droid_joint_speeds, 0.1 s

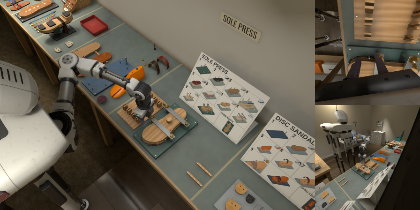R joints -56 101 89 126 -99 -84 3, 625 -49 938, 1 0 -100, 95 30 0, 40. Torso joints 643. Base. Camera 193 -640 2043, 39 45 -80, 74 -67 -1

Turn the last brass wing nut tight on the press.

[0.20, -0.02, 0.09, -0.33, 0.02, 0.05, -0.50, 0.64, 0.009, 0.000, 0.000, 0.00]
